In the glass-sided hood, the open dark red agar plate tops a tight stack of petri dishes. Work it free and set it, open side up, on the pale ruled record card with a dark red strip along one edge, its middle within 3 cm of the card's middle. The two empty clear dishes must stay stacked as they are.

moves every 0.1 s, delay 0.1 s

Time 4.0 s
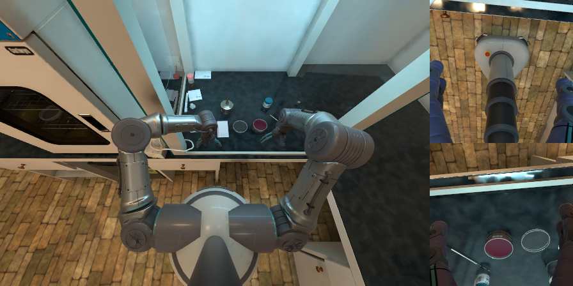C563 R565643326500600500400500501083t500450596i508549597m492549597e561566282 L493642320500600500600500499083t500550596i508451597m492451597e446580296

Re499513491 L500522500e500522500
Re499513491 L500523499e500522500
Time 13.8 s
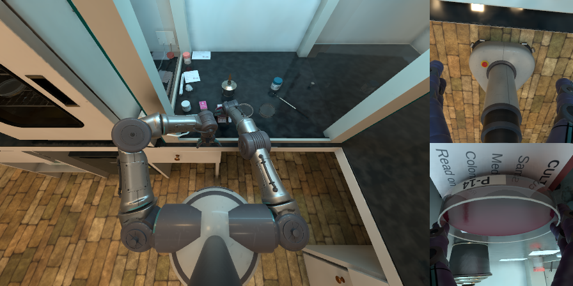C563 R511657377487582556402500478082t500452597i508545597m492544597e531606301 L493643320500600500600500499083t500550596i508451597m492451597e446581296

hold
hold
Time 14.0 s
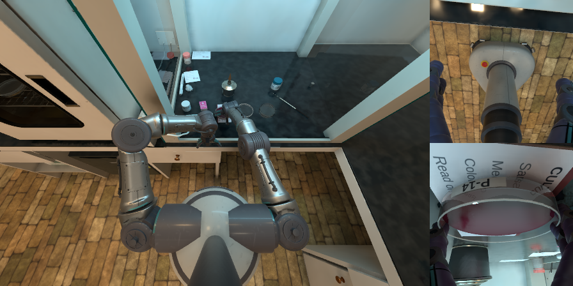C563 R511657377488582556402500478082t500451596i508545597m492544597e531607302 L493643320500600500600500499083t500550596i508451597m492451597e446581296

hold
R501500500t500505502i500495501m500495501
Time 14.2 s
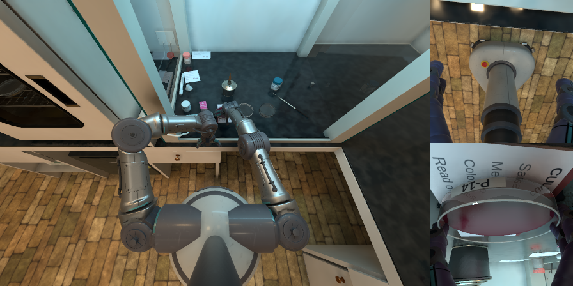C563 R511657377488582556402500478082t500451596i508545597m492544597e531607302 L493643320500600500600500499083t500550596i508451597m492451597e446581296

Rt500499500i500500501m500500501
Ri500501500m500501500
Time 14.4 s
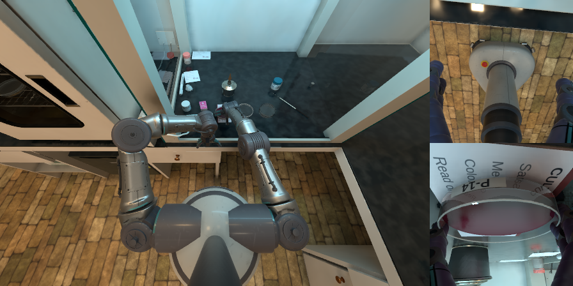C563 R511657377488582556402500478083t500451596i508545597m492544597e531607302 L493643320500600500600500499083t500550596i508451597m492451597e446581296

R500499500
Rt500500499i500501500m500501500
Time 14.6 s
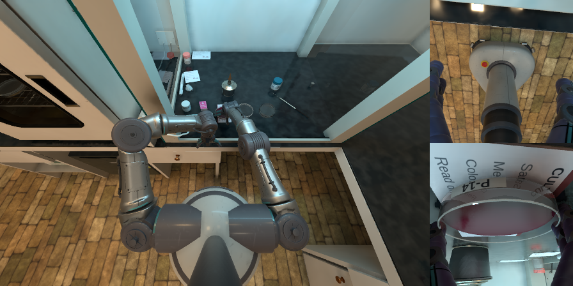C563 R511657377488582556402500478083t500449596i508547597m492546597e531607302 L493643320500600500600500499083t500550596i508451597m492451597e446581296

R500496500t500499499m500501500
R500489500t500495497i500505499m500505499
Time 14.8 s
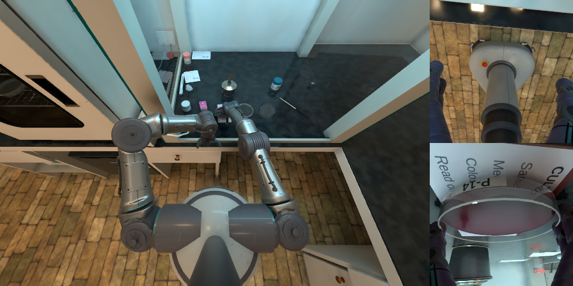C563 R511657377488582556402500478083t500449596i508547597m492546597e531607301 L493643320500600500600500499083t500550596i508451597m492451597e446581296

R501482498i500506497m500507497
R503473490
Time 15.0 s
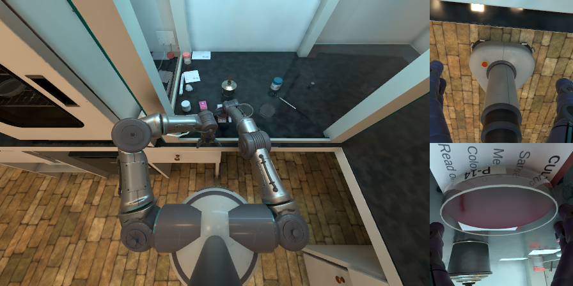C563 R512654377488582556402500478083t500447594i508550596m492549596e531606301 L493643320500600500600500499083t500550596i508451597m492451597e446581296

R504466481t500500499i500503498m500504498
R505465476t500501500
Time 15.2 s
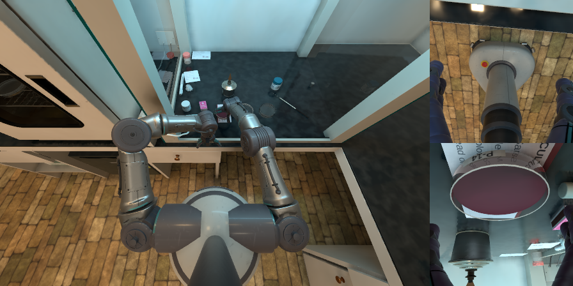C563 R512648374488582556402500478083t500445593i508552595m492552594e532598300 L493643320500600500600500499083t500550596i508451597m492451597e446581296

R506467476m500501500
R504475482
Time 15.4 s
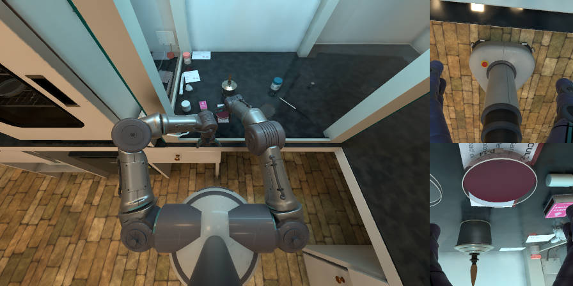C563 R513640369487582556402500478083t500446593i508553594m492553594e533586297 L493643320500600500600500499083t500550596i508451597m492451597e446581296

R501488491
hold
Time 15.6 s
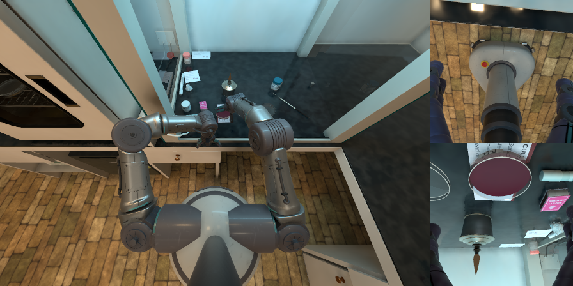C563 R514636366487582556402500478083t500446593i508553594m492554594e534579294 L493643320500600500600500499083t500550596i508451597m492451597e446581296

hold
hold
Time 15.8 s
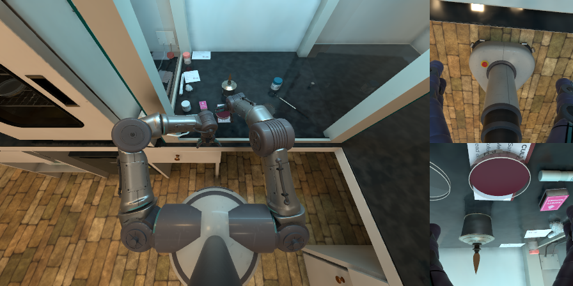C563 R514636366487582556402500478083t500446593i508553594m492554594e534578293 L493643320500600500600500499083t500550596i508451597m492451597e446581296

hold
hold
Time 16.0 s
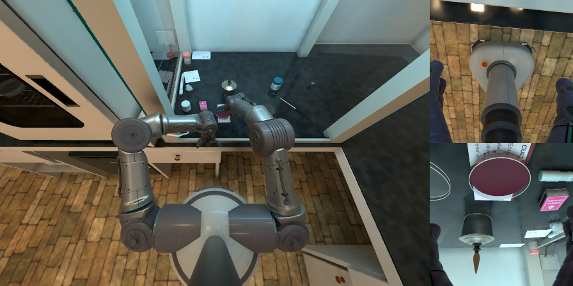C563 R514636366487582556402500478083t500446593i508553594m492554594e534578293 L493643320500600500600500499083t500550596i508451597m492451597e446581296

hold
hold
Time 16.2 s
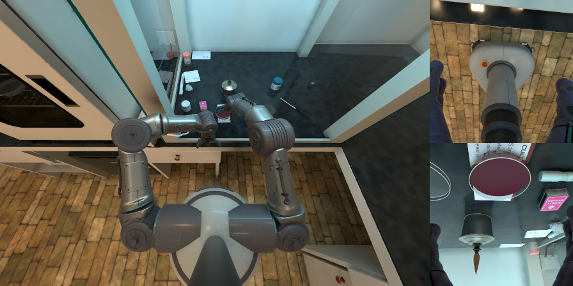C563 R514636366487582556402500478083t500446593i508553594m492554594e534578293 L493643320500600500600500499083t500550596i508451597m492451597e446581296

hold
hold
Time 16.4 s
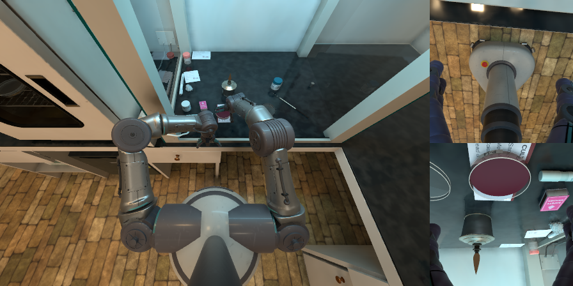C563 R514636366487582556402500478083t500446593i508553594m492554594e534578293 L493643320500600500600500499083t500550596i508451597m492451597e446581296

hold
hold
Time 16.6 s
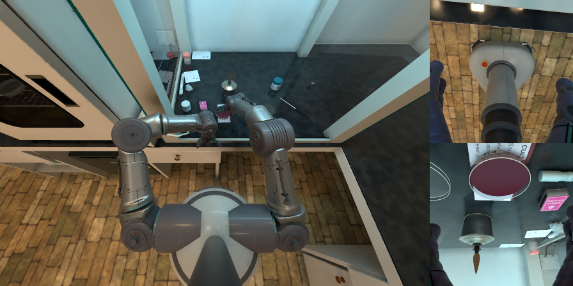C563 R514636366487582556402500478083t500446593i508553594m492554594e534578293 L493643320500600500600500499083t500550596i508451597m492451597e446581296

hold
hold
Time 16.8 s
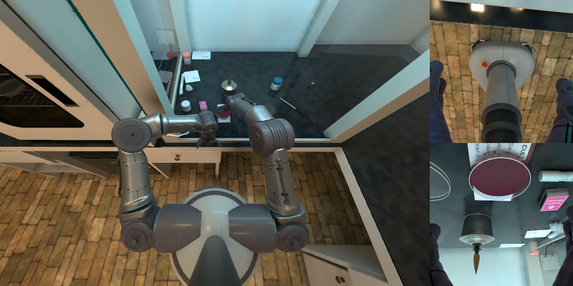C563 R514636366487582556402500478083t500446593i508553594m492554594e534578293 L493643320500600500600500499083t500550596i508451597m492451597e446581296

hold
hold
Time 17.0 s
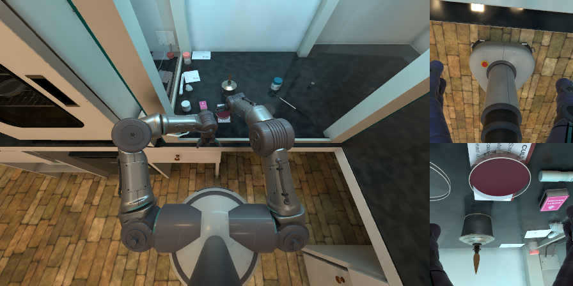C563 R514636366487582556402500478083t500446593i508553594m492554594e534578293 L493643320500600500600500499083t500550596i508451597m492451597e446581296

done
